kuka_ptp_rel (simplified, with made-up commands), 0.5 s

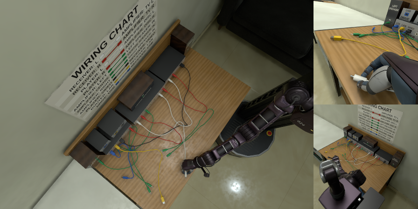R joints 36 -1 27 64 163 50 -135, 651 -301 12, 43 27 -86, 52 -85 -1, 1, tips 14 29 104, 15 49 105, 5 37 59, -8 34 52, -18 33 47. Torso joints 642. Base. Camera 663 -504 1240, -19 -15 -97, -60 80 0

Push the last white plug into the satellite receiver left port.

PTP_REL {A1 0.52, A2 -0.48, A3 -0.47, A4 4.71, A5 0.15, A6 4.92, A7 -0.97}
GRIP(0.0)
SET_thumb({thumb_x -0.3, thumb_y -8.3, thumb_z 3.2})
SET_index({index_x -1.2, index_y 7.2, index_z 3.4})
SET_middle({middle_x 0.0, middle_y 0.1, middle_z -2.4})
SET_ring({ring_x 0.2, ring_y 0.3, ring_z -3.5})
SET_little({little_x -0.5, little_y 0.0, little_z -2.1})
